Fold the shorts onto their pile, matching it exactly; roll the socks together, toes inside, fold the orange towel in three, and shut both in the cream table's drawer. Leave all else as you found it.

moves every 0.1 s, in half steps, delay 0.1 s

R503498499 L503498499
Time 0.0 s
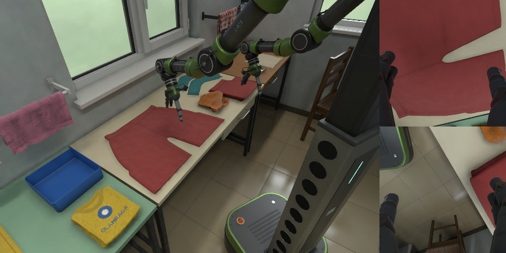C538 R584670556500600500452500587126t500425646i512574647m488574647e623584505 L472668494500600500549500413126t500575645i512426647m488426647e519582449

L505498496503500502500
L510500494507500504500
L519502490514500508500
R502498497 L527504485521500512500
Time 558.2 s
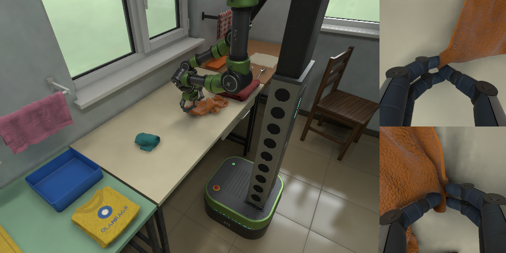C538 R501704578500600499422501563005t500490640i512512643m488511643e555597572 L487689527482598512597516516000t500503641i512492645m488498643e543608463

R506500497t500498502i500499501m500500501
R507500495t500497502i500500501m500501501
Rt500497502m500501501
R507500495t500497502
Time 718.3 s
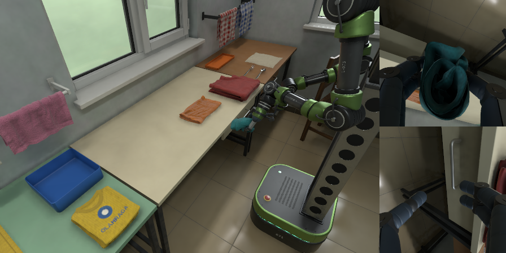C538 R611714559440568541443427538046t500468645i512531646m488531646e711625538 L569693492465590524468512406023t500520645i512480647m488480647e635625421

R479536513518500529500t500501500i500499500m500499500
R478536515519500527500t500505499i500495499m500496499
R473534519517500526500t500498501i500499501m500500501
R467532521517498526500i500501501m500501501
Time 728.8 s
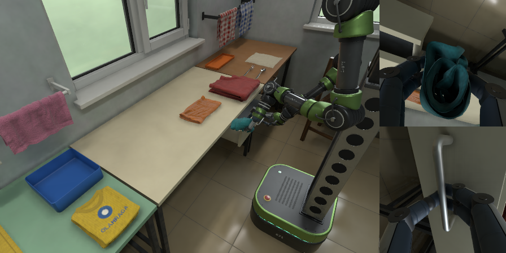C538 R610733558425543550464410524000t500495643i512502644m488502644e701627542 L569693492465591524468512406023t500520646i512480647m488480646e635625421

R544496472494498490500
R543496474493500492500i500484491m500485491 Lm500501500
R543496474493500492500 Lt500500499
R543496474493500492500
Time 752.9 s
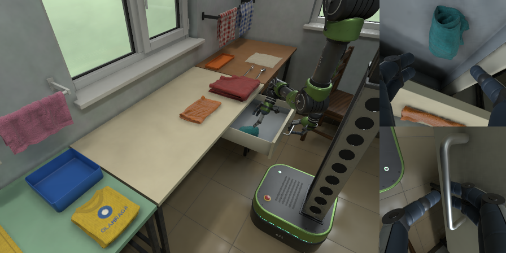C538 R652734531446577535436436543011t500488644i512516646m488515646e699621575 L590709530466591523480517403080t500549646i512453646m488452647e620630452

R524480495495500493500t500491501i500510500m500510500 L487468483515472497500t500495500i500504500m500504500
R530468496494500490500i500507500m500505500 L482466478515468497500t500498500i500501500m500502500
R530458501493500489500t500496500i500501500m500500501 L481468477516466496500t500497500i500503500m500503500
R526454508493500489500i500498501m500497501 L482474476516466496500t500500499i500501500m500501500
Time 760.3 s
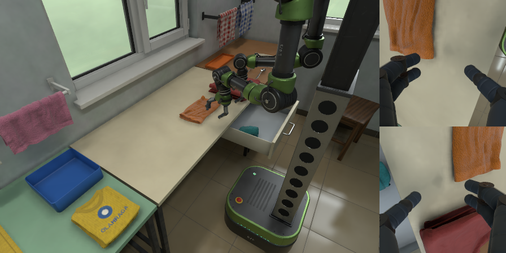C538 R553683553465591523425459551063t500460645i512539647m488539647e645613533 L525683513465591523575542449063t500541646i512460647m488460647e578613435

R456518528488502481500 L455518530488502481500
R456516528488502481500i500501500 L454518529488502481500i500499500
R456516528488502481500 L454516529487502483500
R457516526488502481500t500499500m500501500 L456516528487502483500t500501500
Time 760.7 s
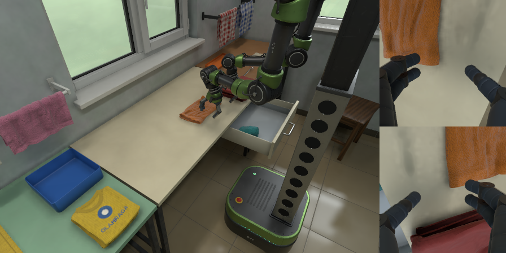C538 R544688559478596515421473555064t500459645i512540647m488540647e625613538 L515687519478596515579527445064t500541646i512460647m488460647e566613453

R460514525488502484500 L459516527488502484500
R465514521490502485500 L463514525490502485500
R471510518493502489500 L471510518491500488500
R479508513493502492500 L479506513493500492500
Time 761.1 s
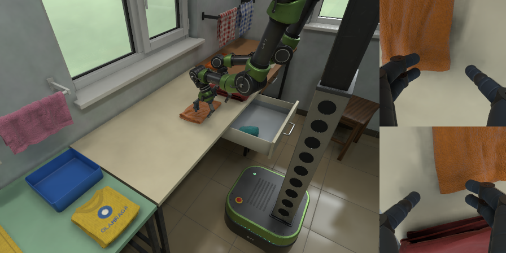C538 R537690563488599509420485558065t500458645i512540647m488540647e610610543 L509690523488599509580515442065t500542646i512460647m488460647e555609465

L489504507
R497500501499500497500
hold
L501498498500500500500
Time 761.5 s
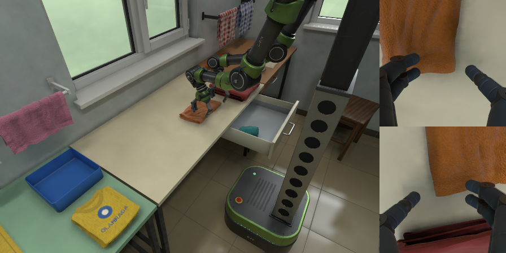C538 R536691564490599507419488558065t500458645i512540647m488540647e607609544 L507691524490599507581513442065t500542646i512460647m488460647e552608467

L501498498
R500500500 Lt500499500
R500504500 L503504499
R500510500t500501500i500499500m500499500 L504510498i500501500m500501500
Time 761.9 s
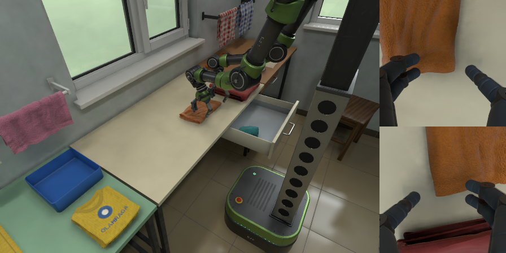C538 R536691564490599507419488558065t500458645i512540647m488540647e606609544 L507691524490599507581512442065t500542646i512460647m488460647e552608468

R500518500499498502500t500504500i500497500m500497500 L505518496502498501500t500496500i500503500m500503500
R500524500501496503500t500503500 L506524494502496501500t500497500
R499530502501494503500t500505500i500496500m500496500 L507530495t500495500i500504500m500504500
R500534500t500501500i500499500m500499500 L507534495502496501500t500499500i500501500m500501500
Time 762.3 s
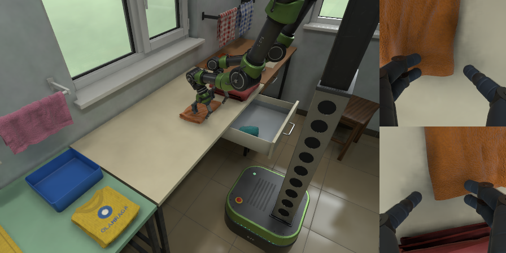C538 R536695564489599507419487557060t500461645i512538647m488538647e605609545 L508695524489599507581513443060t500539646i512462647m488462647e552608468

R500534500m500499500 L505534496i500501500
R501530498502498501500 L505532496501498503500
R501524498 L504524498
R504518498 L504518498
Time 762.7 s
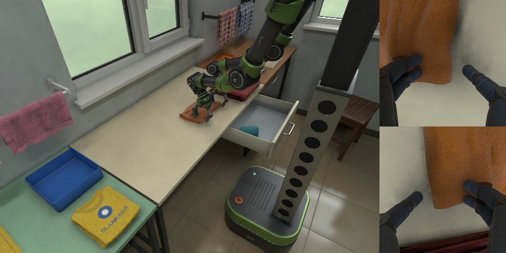C538 R535701564489599507418487555058t500462645i512537647m488537647e603608545 L508701523488599508582514445058t500538646i512463647m488463647e551608468

hold
hold
hold
R500502500 L500502500
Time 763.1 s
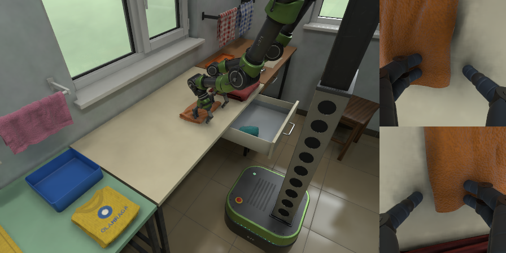C538 R535703564488599508418486555058t500462645i512537647m488537647e602608546 L508703523488599508582514445058t500538645i512463647m488463647e551607469

R500502500501500503500t500505500i500496500m500496500 L500502500502500501500t500495500i500504500m500504500
R499502502t500512498i500490499m500491499 L499500502t500488498i500509499m500509499
R499502502502500504500t500518497i500487498m500487498 L497502501502500504500t500482496i500513498m500513498
Rt500524493i500480496m500481496 Lt500477493i500519496m500519496
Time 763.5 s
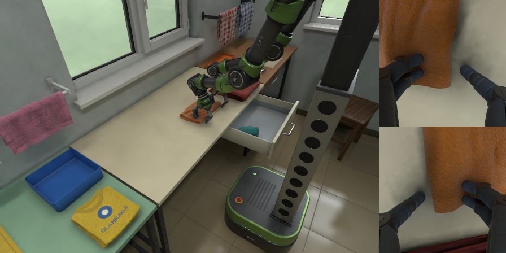C538 R535703565487599508418484555042t500472644i512531646m488531646e602608546 L508703524487599509582516445042t500528644i512469646m488469646e551607469

R500500500t500516496 L500500500t500485496i500515497m500515497
R500500500501500503500t500491503i500504502m500503502 L501498498502500501500t500510504i500496502m500497502
Rt500483506i500508503 L500498500501500503500t500517506i500492503
R500500500502500504500t500481505i500511503m500511504 L500500500502500504500t500514505i500489504m500490504
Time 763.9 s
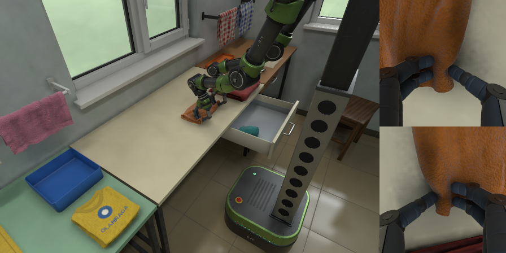C538 R534703565486599509418483555025t500480643i512522645m488522645e602608545 L508703524486599510582517445026t500521643i512478645m488478645e551608469

R500500500504500505500t500496502i500506502m500505503 L499500502502500504500t500502501i500495502m500495502
R500500500504500505500 L500500500504500505500
R500502500504500505500t500504500i500498500m500497500 L499502502503500506500t500496500i500503500m500503500
R499502502503500506500t500505499i500494499m500494498 L497502501503500506500t500495499i500505499m500505499
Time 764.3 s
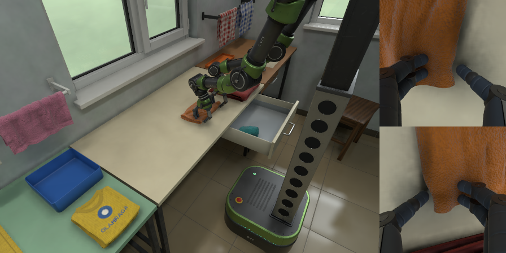C538 R534702565483598511418480554041t500471646i512529647m488529648e604609545 L508702524483598511581520445040t500528646i512471647m488471647e553608467

R499502502503500506500t500512496i500489497m500489496 L497502501503500506500t500490497i500510497m500510497
R499502502503500506500t500518494i500484496m500484495 L499502502506500506500t500483494i500516495m500516495
R500500500506500506500t500521491i500481494m500481494 L500500500506500506500t500481493i500517495m500517495
R501500498506500506500t500517493i500484495m500484495 L501498498504500505500t500483493i500515495m500516495
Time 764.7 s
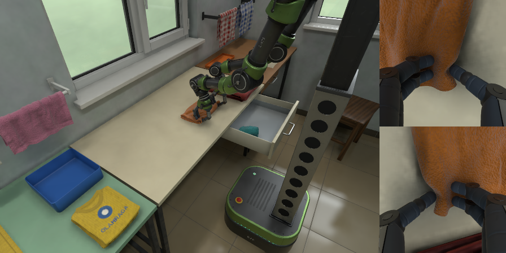C538 R534703565480597513419476554015t500486642i512517645m488517644e606609544 L507703524480597514580524446015t500515642i512483644m488483644e554609466

R501498498505500507500t500510497i500489497m500489497 L501498498503500506500t500489496i500511497m500511497
R500498500503500506500t500506500i500493499m500492499 L500500500503500506500t500494499i500507499m500508499
R500500500503500506500t500504500i500495499m500494499 L500500500503500506500t500496500i500505500m500505500
R499500502t500502500i500496499m500495499 Lt500498501i500504500m500504500
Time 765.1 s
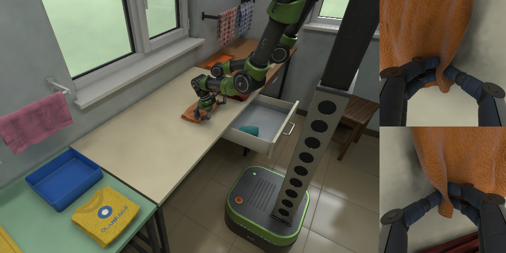C538 R534703565476596516420471553005t500491641i512512644m488513644e609610543 L507703524476596516579529446005t500510641i512488644m488488644e556610464

Rt500500501i500498500m500497500 Lt500499501i500502500m500502500
Rt500498502i500499500m500498500 L499500502t500501501i500501500m500501500
Rt500497502i500500501m500500501 Lt500501502i500500501
Rt500497502i500501501 Lt500502502i500499501m500500501
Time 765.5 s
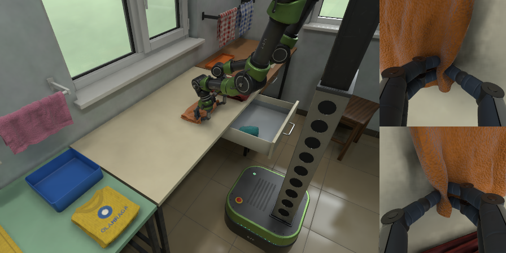C538 R533703565475595517421470553007t500488643i512512645m488513645e610610543 L506703525475595516579530446007t500512643i512488645m488487645e557610463

Lt500502501m500499501
hold
Rt500498501i500501501m500501501
Li500499501
Lt500501501
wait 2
Li500499500m500499501
hold
Rt500499500i500502500m500502500 Lt500501500i500498501m500498501
Rt500500501i500501501m500501501 Lt500499500m500499501
hold
Rt500501499m500500501 Lt500498499i500501500m500501500
Rt500510496i500493498m500493498 Lt500492497i500506498m500506498
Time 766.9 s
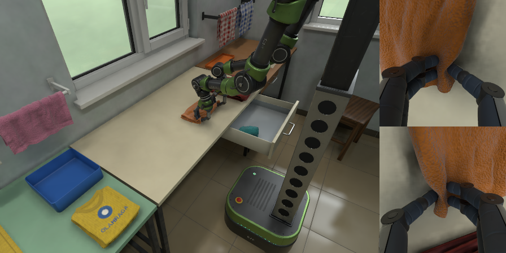C538 R533703565475595517421470553012t500484646i512513646m488513646e610610543 L506702525475595517579530446012t500515645i512486646m488487646e557610463

Rt500516493i500488495m500488495 Lt500487494i500510496m500510496
Lt500487495i500510496m500510496
Rt500517492i500486494m500485494 Lt500485493i500513495m500514495
R501498498i500486494m500485494 Lt500482491i500515493m500516493
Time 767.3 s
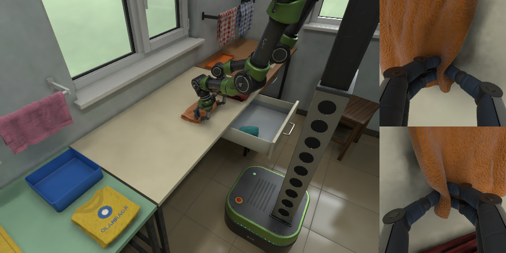C538 R533703566475595517421470553005t500489644i512511645m488511646e610610543 L506702525475595517579530446004t500510643i512489645m488489645e557610463

Rt500520489i500483492m500482492 Lt500480489i500517492m500518492
Rt500521488i500482491m500481491 L504500498t500479489i500518492m500518492
hold
R503500499t500521488i500482492 Lt500480489
L501500498
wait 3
R504492498 L504494498502500501500
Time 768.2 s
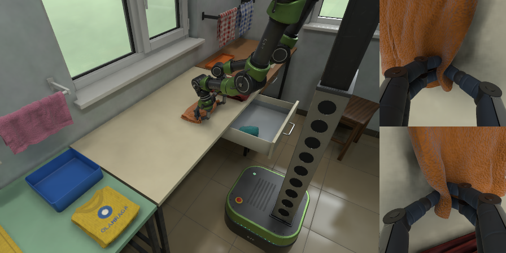C538 R533702566475595517421470553004t500490643i512510645m488511645e610610543 L506702525475595517579530446002t500509643i512490645m488490645e557610463

R506486497501500503500 L506486497502500504500
R508476493504500505500 L510476494504500505500
R512468491505500507500 L511468493505500507500
R515460490507500508500 L512460491505500507500
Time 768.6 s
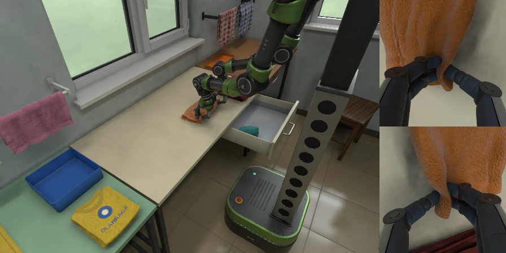C538 R534700565473595518421468552003t500490643i512510645m488511645e613611542 L507700524473594518578533447002t500509643i512490645m488490645e559611461

R518456489507500508500 L516458488505500507500
R519454488507500508500 L519456488507498508500
R519454488504500509500 L519454488507500508500
R520456486504500509500 L520456486506500510500
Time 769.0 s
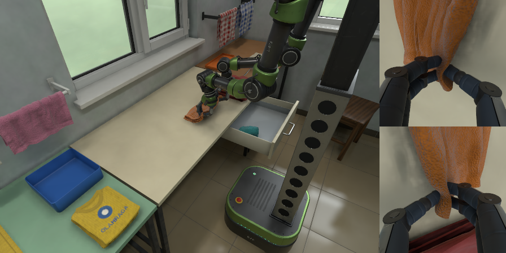C538 R537692563468592521423462551003t500490643i512510645m488511645e621613539 L510692522468592521577538449002t500509643i512490645m488490645e564613454

R520458486506502510500 L521456487506500510500
R522458485505500507500 L522458485505500507500t500480489
R523460483506500506500 L523460483504500505500
R523460483504500505500 L523460483504500505500
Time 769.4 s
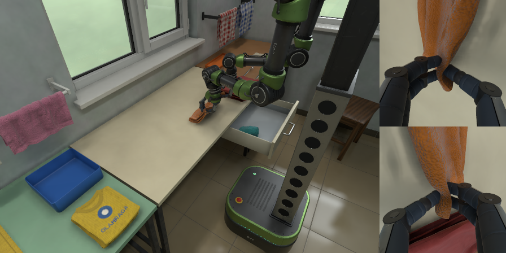C538 R541684561463590524425456550003t500490643i512510645m488511646e630614536 L513684520463590525574544450002t500509643i512490645m488490645e570614447

R525462484504500505500 L526462483504500505500
R528462484502500504500 L529462482501500505500
R529464482501500505500 L529464482501500505500
R527466481501500505500 L527466481502500504500
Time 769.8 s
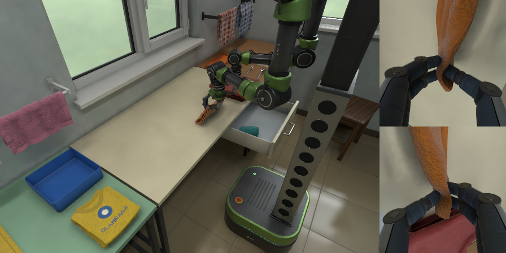C538 R545676557460588526427452549003t500490643i512510645m488511646e639614534 L518676517460588526573548451001t500509643i512490645m488490645e576614439

R526470483502500504500 L526470483502500504500
R522476485502500504500 L521476487502500504500
R518484489 L516484488
R510490494 L508490493
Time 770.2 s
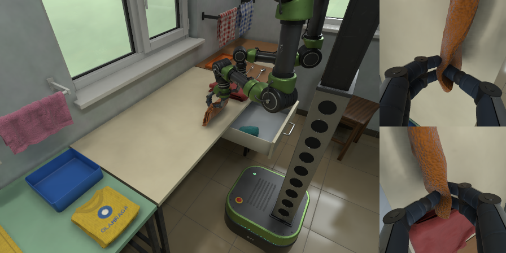C538 R550672555458587527428450548003t500490643i512510645m488511646e645613533 L522672514458587528572550452001t500509643i512490645m488490645e578613434

hold
R501498498 L503498499
hold
hold
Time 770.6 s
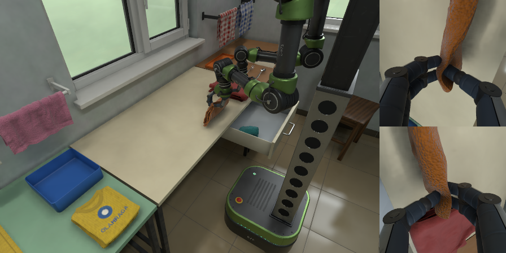C538 R550671554458587527428450548003t500490643i512510645m488511646e646613533 L523671514458587528572550452001t500509643i512490645m488490645e579613434

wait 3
B496500500
B484500500
B468500500
B455500499
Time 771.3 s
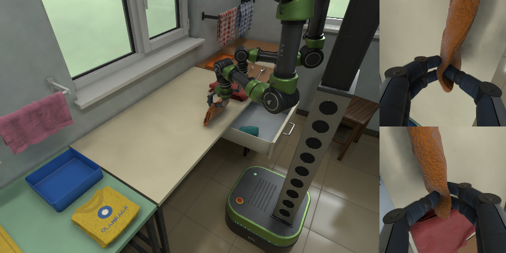C538 R551672554459587527428451548003t500490643i512510645m488511646e648613532 L524672513459587527572549452001t500509643i512490645m488490645e581613432

B449501499
B449501499
B457500500
B471500500
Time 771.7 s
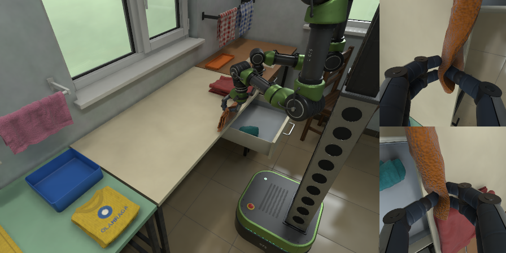C538 R573671539458586528428450548003t500490643i512510645m488511646e669613518 L546671498458586528571550452001t500509643i512490645m488490645e602613418

B488500500
B499495499
B503486500
B501475500
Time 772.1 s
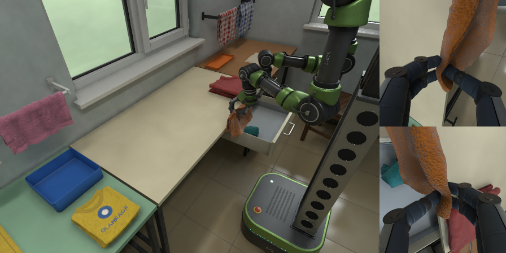C538 R577671537458587528428450548003t500490643i512510645m488511646e672613516 L550671497458586528572550452001t500509643i512490645m488490645e605613417

B500464500
B499454500
B498447500
B498443500
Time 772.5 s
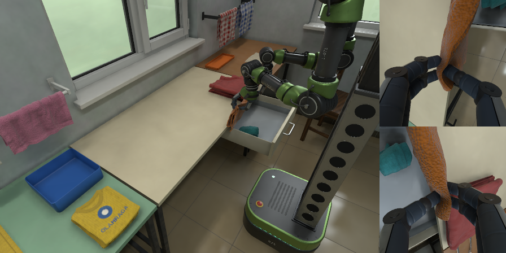C538 R584671550459587528428450548003t500490643i512510645m488511646e681613529 L557671509459587528572550452001t500509643i512490645m488490645e613613429

B500439500
B500437500
B500438500
B500441500
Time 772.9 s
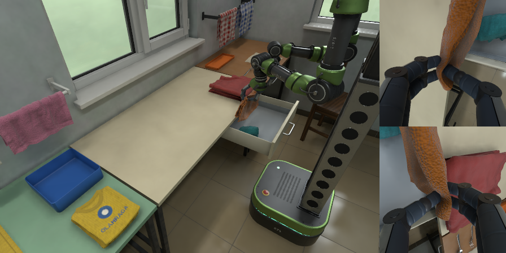C538 R601671575459587527428450548003t500490643i512510645m488511646e699613557 L574671534459587528572550451001t500509643i512490645m488490645e632613457

B500444500
B499450500
B499458500
B500467500
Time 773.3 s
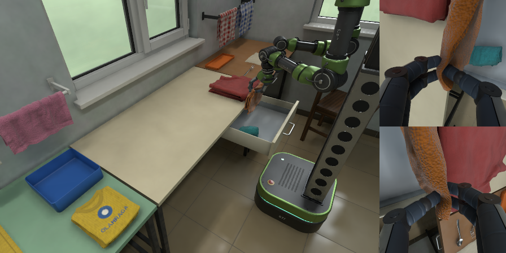C538 R615671595458587527428450549003t500490643i512510645m488511646e712613575 L588671555458587527572550451001t500509643i512490645m488490645e644613475

B500477500
B500488500
R499498495
hold
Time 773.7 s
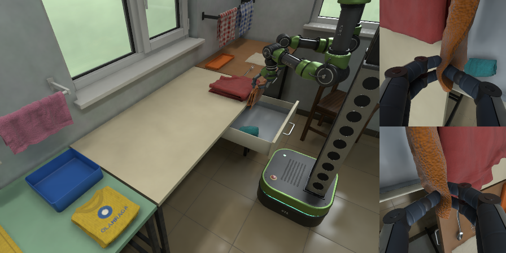C538 R620671602458587527428450549003t500490643i512510645m488511646e715613581 L592671562458587527572550451001t500509643i512490645m488490645e648613481

hold
hold
hold
hold
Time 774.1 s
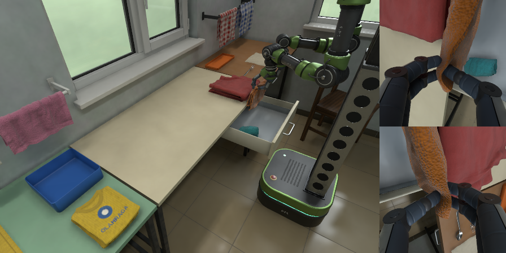C538 R619671601458587528428450548003t500490643i512510645m488511646e715613580 L592671560459587528572550452001t500509643i512490645m488490645e648613481

hold
hold
hold
hold
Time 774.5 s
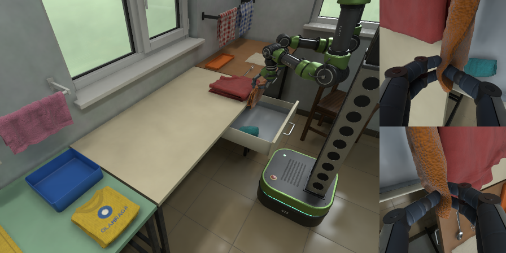C538 R620671602458587527428450548003t500490643i512510645m488511646e715613580 L592671561458587528572550451001t500509643i512490645m488490645e648613481

hold
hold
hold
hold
